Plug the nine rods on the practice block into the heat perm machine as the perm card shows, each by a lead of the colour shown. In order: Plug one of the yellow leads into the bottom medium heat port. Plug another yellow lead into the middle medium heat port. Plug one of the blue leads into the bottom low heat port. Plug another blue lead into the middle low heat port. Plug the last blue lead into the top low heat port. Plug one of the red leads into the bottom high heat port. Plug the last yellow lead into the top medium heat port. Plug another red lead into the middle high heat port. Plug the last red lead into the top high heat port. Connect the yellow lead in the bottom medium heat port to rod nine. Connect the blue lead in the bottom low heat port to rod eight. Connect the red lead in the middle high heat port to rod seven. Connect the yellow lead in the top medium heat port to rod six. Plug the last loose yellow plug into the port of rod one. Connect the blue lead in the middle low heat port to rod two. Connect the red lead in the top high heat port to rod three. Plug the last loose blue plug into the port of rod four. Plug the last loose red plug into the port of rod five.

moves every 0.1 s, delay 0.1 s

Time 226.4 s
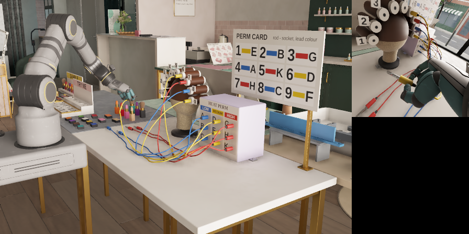C515 R450585649530588536578499437003t515527590i515549592m506538553e403507577

R538493516501523500500t501508496i501492495
R534499515500519500500t501509496i502491495
R528503512500515500500
R518502507t501511496i502490495
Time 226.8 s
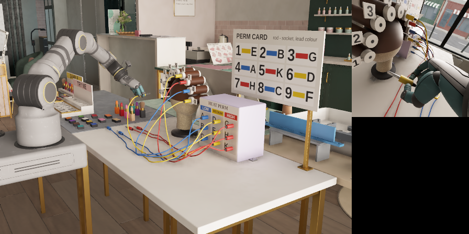C515 R463583654538589527559499419003t515528590i516548591m506538553e409524588

R509501503501504500500
hold
Rt501506498i501493497
Rt501503499i500496498
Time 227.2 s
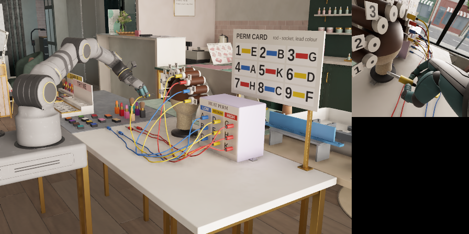C515 R465584655539589526556500417002t514528590i516549592m506538553e411527589

hold
R501499499
Rt501503499m500500501
hold
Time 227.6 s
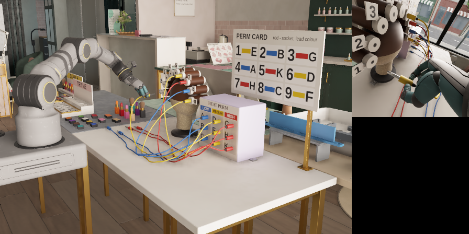C515 R465584655539588526556500417003t515527590i515549592m506538553e411527589

hold
R501499498
R501499497 B500502500
R503499495 B500504500
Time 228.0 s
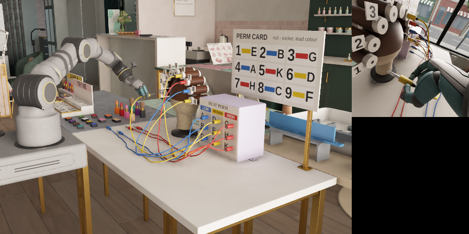C515 R465584655539588526556500417004t515527591i515549592m506538554e411527589

R504499494 B500506500
R505499493e498492497 B500507500
R506499491 B500508500
R507500489 B500510500
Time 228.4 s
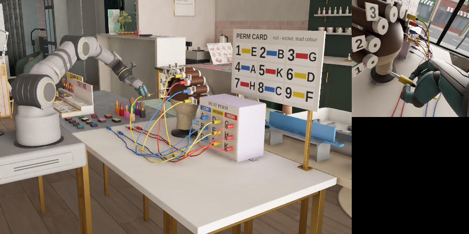C515 R465583655539588526556500417004t515527591i515549592m506538554e410525590

R508500487 B500512500
R510499486 B500514500
R510499485 B500514500
R511499483 B500515500
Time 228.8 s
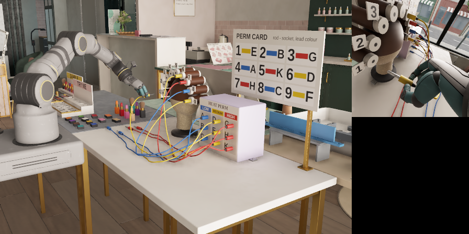C515 R465584656539588526556500417004t515527591i515549592m506538554e407521593

R512499482 B500516500
R512499482 B500517500
R512499482 B500517500
R512500481 B500517500
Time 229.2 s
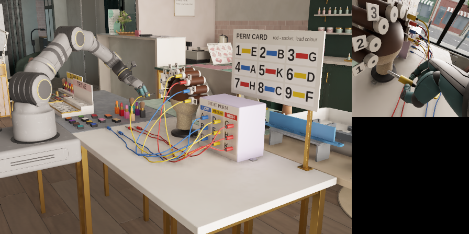C515 R465584656539588526556500417004t515527591i515549592m506538554e405517594

R513499481 B500517500
R513499481 B500517500
R513499482 B500517500
R512499483 B500516500
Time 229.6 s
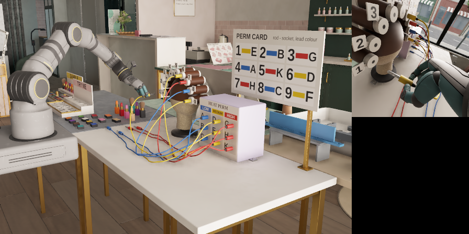C515 R465584656539588526556500417004t515527591i515549592m506538554e402514597

R511500483 B499515500
R510500484 B499514500
R509499485 B500513500
R509499487 B500512501
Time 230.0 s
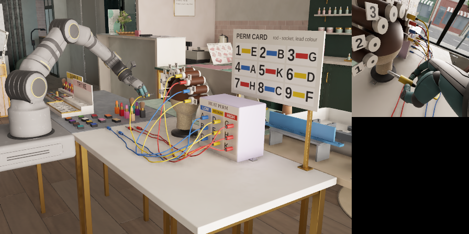C515 R464584655539588526556500417004t515527591i515549592m506538554e399511599

R509500488 B500510501
R506499490 B500508500
R505500492 B500506500
R504499494 B500505500
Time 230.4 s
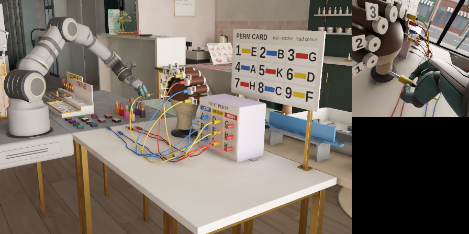C515 R465584655539588526556500417004t515527591i515549592m506538554e397509601

R503499496
hold
Rt500504498
hold
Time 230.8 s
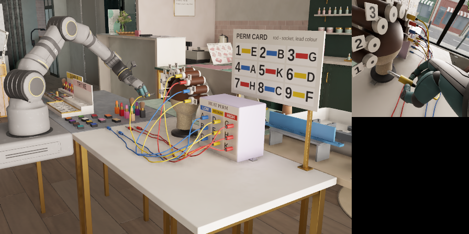C515 R465583655539588526556500417004t515527591i515549592m506538554e397509601

hold
R508500504500501500500
R515500508t500505498
R520500511500502500500
